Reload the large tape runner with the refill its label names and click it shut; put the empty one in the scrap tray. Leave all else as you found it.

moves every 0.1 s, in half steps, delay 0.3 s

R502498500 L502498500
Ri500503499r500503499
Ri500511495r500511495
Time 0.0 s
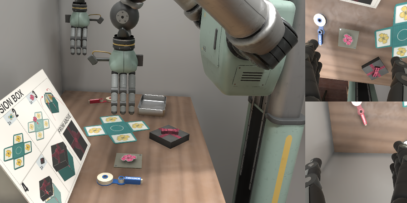C520 R430569583500600500510500400126t500425645i523574647m500574647r477574647e489478538 L483580467499600500490500600126t500576645i523426647m500426647r477426647e506484400

Ri500517491r500517491
Ri500521487r500521487
Ri500517489r500517489
Ri500511492r500511492
Ri500507494r500507494
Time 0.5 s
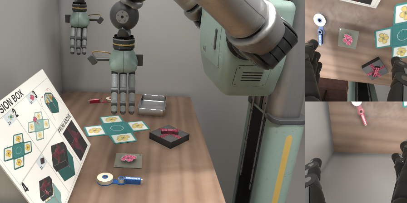C520 R430569583500600500510500400126t500425645i523583643m500574647r477583643e489478539 L483580467499600500490500600126t500576645i523426647m500426647r477426647e506484400

Ri500504496r500504496
hold
R504502498500496500500t500504500m500496500 L502500500500494500500t500496500i500504500m500504500r500504500
R504508496500488500500t500507500m500493500 L502500500500486500500t500493500i500507500m500507500r500507500
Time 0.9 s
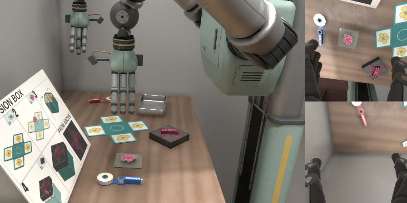C520 R430569583500600500510500400126t500424645i523600631m500574647r477600631e489478539 L483580467499600500490500600126t500576645i523426647m500426647r477426647e506484400

R504520494502476502500t500510500m500490500 L502500502500472500500t500490500i500510500m500510500r500510500
R504530494502464502500t500511500m500490500 L502500502500456500500t500489500i500510500m500510500r500510500
R504540490502452502500t500509500m500490500 L502502504500442500500t500491500i500511500m500511500r500511500
R504546488502446502500t500508499m500490499 L502502504500436500500t500492500i500511500m500511500r500511500
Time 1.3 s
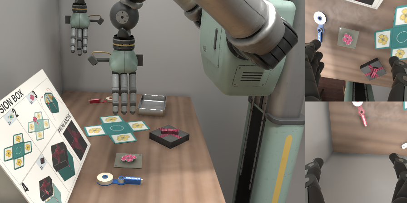C520 R430571582500600500516500401121t500429645i523602629m500568647r477602629e489479538 L483580467499600500483500599121t500571645i523432647m500432647r477432647e505484400

R506548490502444502500t500506499m500489499 L502502504500432500500t500494500i500511500m500511500r500511500e494506504
R506546490502444502500t500506500m500489500 L502502504500432500500t500494500i500504500m500504500r500504500
R508548490504442502500t500507500m500489499 L502502506498430500500t500493500i500504500m500504500r500504500e492504508
R506550488504440502500t500508500m500489494 L502502506498430500500t500496500i500500499m500500499r500500499e501488514
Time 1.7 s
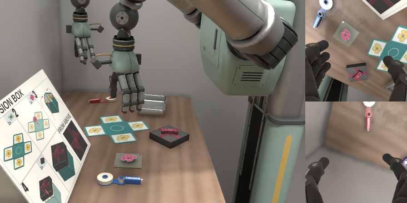C520 R430580580499600501550501413097t500440645i523602629m500555647r477602629e486486532 L483581468500600500443500582097t500560646i523445647m500445647r477445647e504486400

R504550488502440502500t500509500m500489489 L502502504500430500500t500496500i500505500m500505500r500505500
R504548488502442502500t500509499m500489486 L502502504500430500500t500501499i500501500m500501500r500501500e496502504
R506546488502444502500t500509496m500490490 L502502504500430500500t500498499i500501500m500501500r500501500
R506548488502442502500t500509493m500490494 L500502506500430500500t500496500i500502500m500502500r500502500
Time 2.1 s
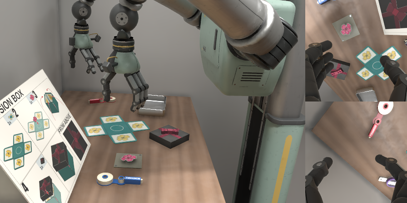C520 R431591578497600502582504443076t500447645i523602629m500541643r477602629e484494527 L482581469500600500409500542087t500555646i523449647m500449647r477449647e503486402

R506546490502446502500t500509490m500490498 L500502504500434500500t500486500i500507500m500507500r500507500
R504540490502452502500t500509487m500494499 L502502504500440500500t500498500i500499500m500499500r500499500
R504532492502460502500t500509490m500495500e496520494 L502500504500452500500i500498500m500498500r500498500e496504504
R504522496502472502500t500509494m500495500e498506500 L502500502500468500500
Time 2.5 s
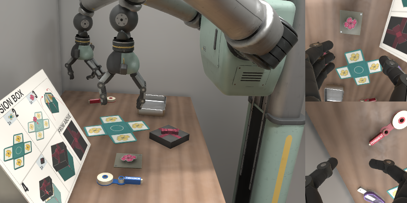C520 R432602575495600501598505483052t500458641i523602629m500528631r477602629e482503523 L482582470500600500400500492082t500552645i523452647m500452647r477452647e502487402

R504510498502486502500t500508498e498500504 L502498502500482500500
Rt500507500
Rt500506500
R502500500500500500500t500506500
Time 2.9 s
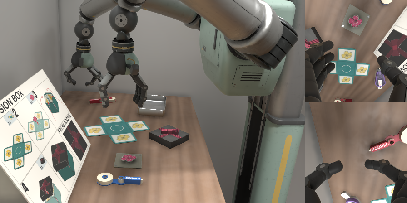C520 R432608574493600501600506508036t500468629i523602629m500522631r477602629e481507521 L482583470500600500407500463080t500550645i523452647m500452647r477452647e502488402

hold
Rt500499500m500499500
Rt500501499i500500501m500495498r500500501
R504496500t500501500m500500501 L504498500
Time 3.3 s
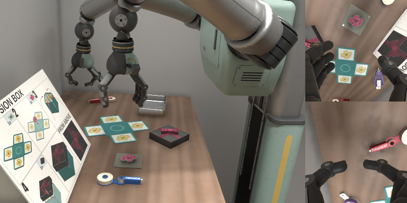C520 R432609574493600501599507510025t500476629i523602629m500519631r477602629e481507521 L482582471500600500408500460081t500550645i523451647m500451647r477451647e501488402

Rt500502499m500499499
Rt500502500m500502501 L504498500
hold
hold
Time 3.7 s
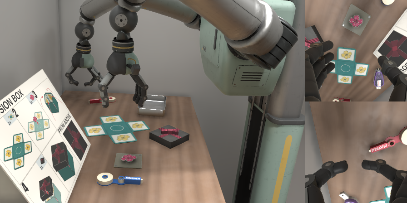C520 R432608574493600501599507510022t500477629i523603629m500517630r477603629e481507521 L482582471500600500408500460081t500550645i523451647m500451647r477451647e502488402

Ri500500499r500500499
hold
Ri500501499r500501499
Re496498504 Le494498502
Re494496504 L502500500e492494502
R502500500e494496506 Le490494504
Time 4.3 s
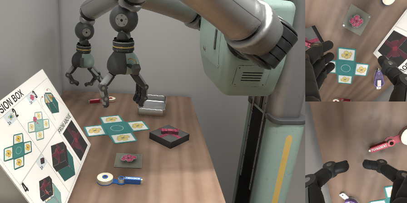C520 R432608574493600501599507510022t500479629i523601630m500518631r477601630e481507521 L483582471500600500408500460081t500550645i523451647m500451647r477451647e502488402

Re494496506 Le490494504
Re494492506 Le490492504
Re492492506 Le488490504
Re492492506 L504500500e488490504
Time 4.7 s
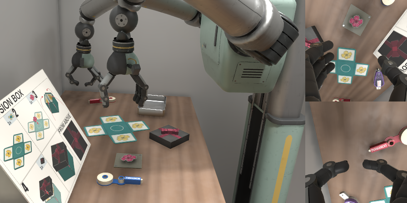C520 R432608574493600501599507510022t500479629i523603629m500518631r477603629e481506521 L483582470500600500408500460081t500550645i523451647m500451647r477451647e500487403

Re492490506 Le488488504
Re492488508 Le486488505
R502500500e492488508 Le486488507
Re492488508 Le486488507
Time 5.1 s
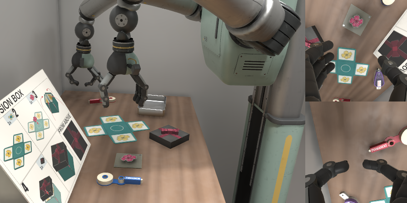C520 R432608574493600501599507510022t500479629i523603629m500518631r477603629e480503522 L483583470500600500408500460081t500550645i523451647m500451647r477451647e498484403

Re492488508 Le486486507
Re492486510 Le486486507
Re492488510 Le486488507
Re492488510 Le486488507
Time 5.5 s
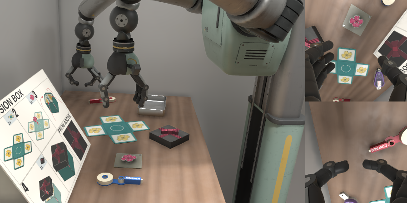C520 R432609574493600501599506510022t500479629i523603629m500518631r477603629e478500523 L482583471500600500408500460081t500550645i523451647m500451647r477451647e496481404

Re494488510 L504500500e488486506
Re494488512 L504498500e488486506
Re494488512 Le488488506
Re495486514 Le488488506
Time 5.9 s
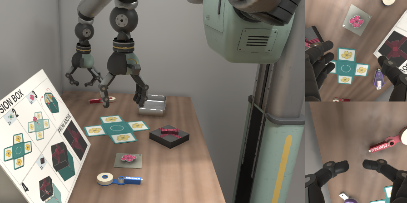C520 R432609574493600501599506510022t500479629i523603629m500518631r477603629e477497524 L482583470500600500408500460081t500551645i523451647m500451647r477451647e493478405

R502498500e495488514 Le490488506
Re496490512 Le490488506
Re497488514 Le492488508
Re497488514 Le492488506
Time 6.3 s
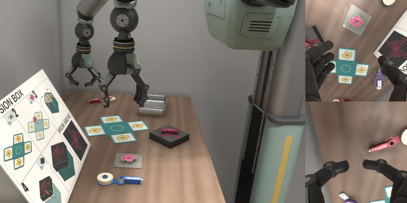C520 R432609574493600501599506510022t500479629i523603629m500518631r477603629e476493526 L483583471500600500408500460081t500551645i523451647m500451647r477451647e490474407

Re499490514 Le492490506
Re499490516 L504496500e492486506
Re499490516 Le494486508
Re499490516 Le494488508
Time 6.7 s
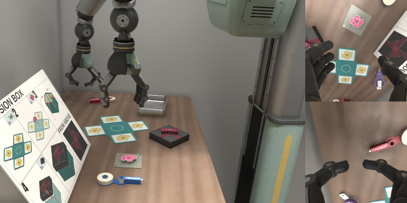C520 R432609574493600501599506510022t500479629i523603629m500518631r477603629e475490528 L483583471500600500408500460081t500551645i523451647m500451647r477451647e489471408

Re501492514 Le496492506
R502496500e500494512 Le498494504
Re500496510 Le498494504
Re500496510 Le498494502
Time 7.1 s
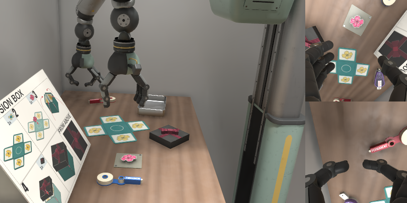C520 R432609574493600501599506510022t500479629i523603629m500518631r477603629e475487531 L483583471500600500408500460081t500551645i523451647m500451647r477451647e487468410

L502496500
R502496500e500498508 Le500496502
hold
hold
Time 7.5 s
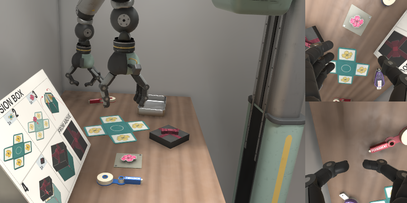C520 R432609574493600501599507510022t500479629i523603629m500518631r477603629e475485533 L483583471500600500408500460081t500551645i523451647m500451647r477451647e487467411

hold
hold
hold
Re508522494
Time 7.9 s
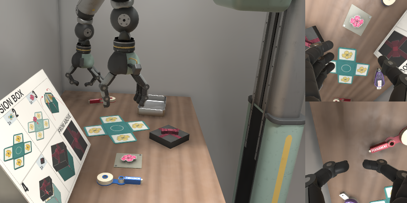C520 R432609574493600501599507510022t500479629i523603629m500518631r477603629e475485533 L483583471500600500408500460081t500551645i523451647m500451647r477451647e487466411

Re515542483
Re519550479
Re521554481
Re522550487
Re522550491
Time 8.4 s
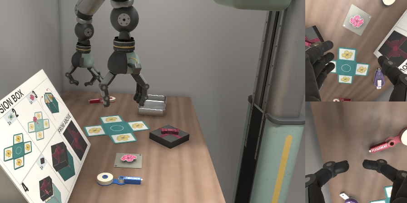C520 R432608574493600501599507510022t500479629i523603629m500518631r477603629e477489531 L483582471500600500408500460081t500551645i523451647m500451647r477451647e487466411

Re524550495
Re524550499
Re524548503
Re524548505
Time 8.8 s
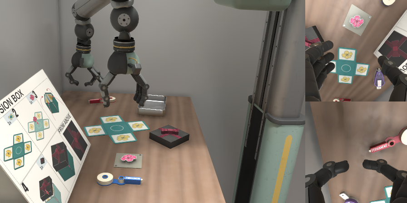C520 R432608574493600501599507509022t500479629i523603629m500518631r477603629e482500527 L483582471500600500408500460081t500551645i523451647m500451647r477451647e487466411

Re524546509
R502498500e525544513
Re525544515
Re525544517
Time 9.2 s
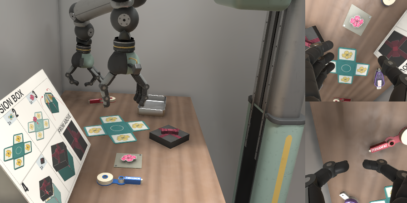C520 R432608574493600501599507509022t500479629i523603629m500518631r477603629e488510526 L483582471500600500408500460081t500551645i523451647m500451647r477451647e487466411

Re523540521
R502498500e523538525
Re525538527
Re525536529
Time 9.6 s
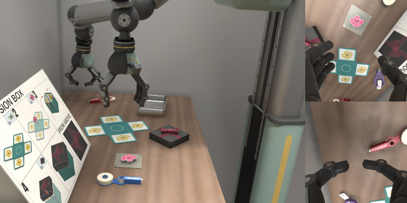C520 R432608574493600501599507509022t500479629i523603629m500518631r477603629e493520528 L483582471500600500408500460081t500551645i523451647m500451647r477451647e487466411

Re523534531
Re523532533
Re523530535
R502498500e523528535
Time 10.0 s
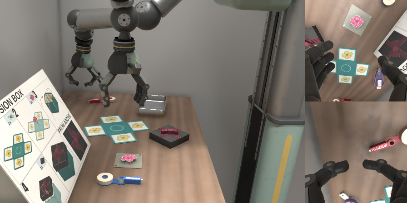C520 R432608574493600502599507509022t500479629i523603629m500518631r477603629e499528534 L483582471500600500408500460081t500551645i523451647m500451647r477451647e487466411

Re525526537
Re527526537
Re527524535
R504498500e521518525
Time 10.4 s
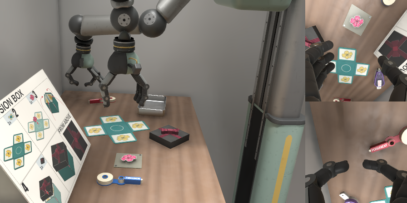C520 R432608574493600502599506509022t500479629i523603629m500518631r477603629e505535541 L483582471500600500408500460081t500551645i523451647m500451647r477451647e487466411

Re510508512
L502498498
R502496498
R502496498500498500500
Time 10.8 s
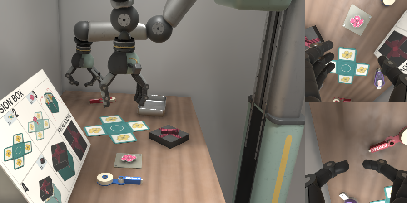C520 R432608574493600502599506509022t500479629i523603629m500518631r477603629e511541548 L483582471500600500408500460081t500551645i523451647m500451647r477451647e487466411

hold
hold
Re496504500 Le500502500
Re494510506 Le500504498
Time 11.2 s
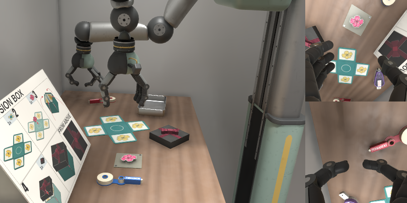C520 R432608574493600501599507510022t500479629i523603629m500518631r477603629e511541549 L483582470500600500408500460081t500551645i523451647m500451647r477451647e487466411

Re494514512 L502496500e502506496
Re493518518 L502496500e502506496
Re491522524 Le502508496
Re493526536 Le504510496
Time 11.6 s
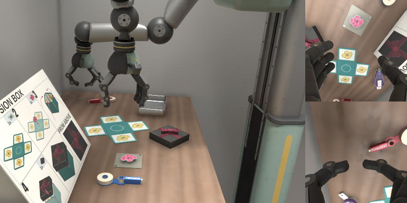C520 R432608574493600501599507510022t500479629i523603629m500518631r477603629e511542550 L483582470500600500408500460081t500551645i523451647m500451647r477451647e487466411

Re500530550 Le504510494
Re504530554 Le504510496
Re504528550 Le504510496
Re502524542 Le504510496
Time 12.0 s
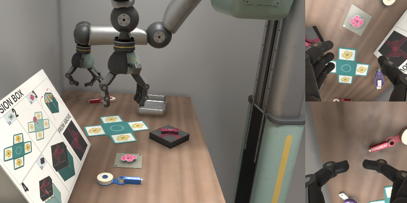C520 R432608574493600502599507510022t500479629i523603629m500518631r477603629e510548556 L483582470500600500408500460081t500551645i523451647m500451647r477451647e487468410

R504496500e499520534 Le504510496
Re497516524 L500500498e504508498
Re497512514 Le502508498
R502498498e494508508
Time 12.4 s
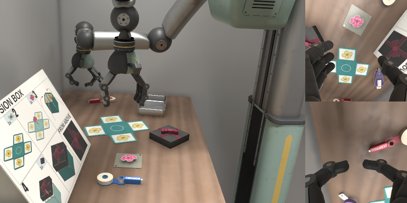C520 R432608574493600502599507510022t500479629i523603629m500518631r477603629e512554568 L483582471500600500408500460081t500551645i523451647m500451647r477451647e488470409

Re494504502 L504500500
hold
hold
hold
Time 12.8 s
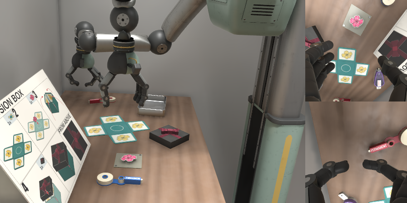C520 R432608574493600502599507510022t500479629i523603629m500518631r477603629e512557573 L482582471500600500408500460081t500551645i523451647m500451647r477451647e489471408

R502498498
R502498494 B501500497
R502498488500498500500 B503500494
R501498482500496500500 B505501491
R501498478500496500500 B506501489
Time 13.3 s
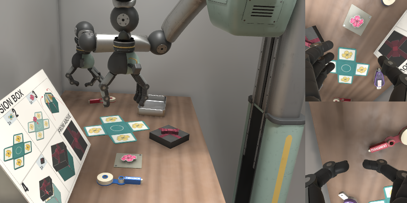C520 R432608574493600501599507510022t500479629i523603629m500518631r477603629e512557574 L483582471500600500408500460081t500551645i523451647m500451647r477451647e489471408

R501498472500494500500 B507501486
R501498468500492500500 B508501484
R503498466500492500500 B509501482
R501498464500492500500 B510501480
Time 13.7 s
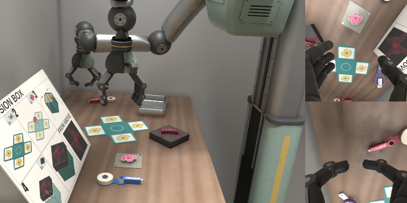C520 R432608574493600501599507510022t500479629i523603629m500518631r477603629e512557574 L480582473500600500407500463081t500551645i523451647m500451647r477451647e485472410

R501498462500492500500 B511501479
R500498460500492502500 B511501478
R500498458500492502500 B511501478
R502498458500492500500 B511501477
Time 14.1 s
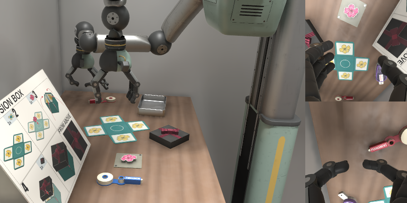C520 R432608573493600501599506510022t500479629i523603629m500518631r477603629e512558575 L476582477500600500406500467081t500551645i523451647m500451647r477451647e476472415

R502496458500490500500 B511501477
R500496460500490500500 B511501478
R501498462498492500500 B510501479
R501498462498492500500 B510501480
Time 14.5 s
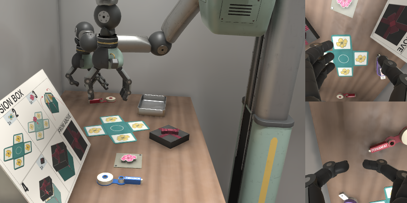C520 R432609574493600502599507510022t500479629i523603629m500518631r477603629e513559576 L470582483500600500404500473081t500551645i523451647m500451647r477451647e466472421

R503498466500494500500 B509501482
R501498470500494500500 B508501484
R501496474500494500500 B507501486
R501496480500496500500 B506501489
